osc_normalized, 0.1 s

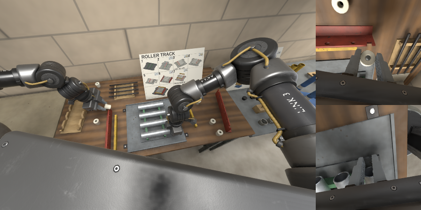R 354 -30 49, -1 0 -100, -93 -36 1, 16. L 407 388 109, 22 -17 -96, 96 19 19, 31. Base. Head 10 57. Camera 119 12 666, 53 10 -84, 18 -98 0

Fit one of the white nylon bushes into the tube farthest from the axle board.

[0.000, 0.000, 0.000, 0.000, 0.000, 0.000, 0.70, -0.080, -0.131, -0.014, -0.097, 0.000, 0.023, 1.00, 0.000, 0.000, 0.000, 0.000, 0.000]
